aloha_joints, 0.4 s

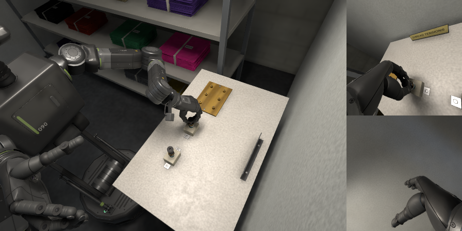R joints 70 22 -27 124 9 -86 126, 522 -115 1365, 73 68 11, 68 -74 4, 96, tips 15 -12 123, 21 106 124, 4 106 125, -13 107 122, -28 104 102. L joints 57 50 -51 112 34 -105 81, 496 302 943, 0 0 -100, -77 -64 0, 15, tips 18 -31 124, 24 -61 125, 6 -62 125, -10 -41 58, -21 -40 53. Torso joints 295. Base. Camera 736 -116 1652, -36 46 -81, 86 49 -11
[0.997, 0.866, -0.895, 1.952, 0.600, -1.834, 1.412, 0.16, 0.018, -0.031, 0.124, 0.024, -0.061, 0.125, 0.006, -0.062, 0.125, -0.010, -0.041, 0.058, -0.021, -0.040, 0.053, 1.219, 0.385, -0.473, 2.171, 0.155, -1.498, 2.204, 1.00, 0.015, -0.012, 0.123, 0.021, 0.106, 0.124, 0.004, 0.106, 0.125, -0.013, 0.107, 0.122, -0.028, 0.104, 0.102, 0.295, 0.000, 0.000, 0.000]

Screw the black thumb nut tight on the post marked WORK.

[0.927, 1.077, -0.833, 1.970, 0.901, -1.303, 0.743, 0.00, 0.014, -0.052, 0.117, 0.022, -0.049, 0.121, 0.006, -0.053, 0.122, -0.011, -0.042, 0.056, -0.021, -0.041, 0.051, 1.217, 0.387, -0.471, 2.170, 0.156, -1.495, 2.204, 1.00, 0.015, -0.012, 0.123, 0.021, 0.106, 0.124, 0.004, 0.106, 0.125, -0.013, 0.107, 0.122, -0.028, 0.104, 0.102, 0.295, 0.000, 0.000, 0.000]
